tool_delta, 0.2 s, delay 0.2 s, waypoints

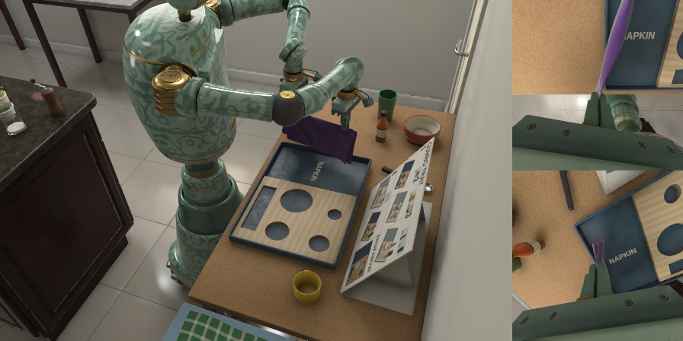R 223 935 1202, 1 100 -1, -60 0 -80, 2. L 64 934 1326, 1 100 1, -59 1 -81, 2. Base. Camera 1111, -5 68 73, 100 8 0

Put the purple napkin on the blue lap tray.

R501496501500499499503 L501496501500500500503 B490492484
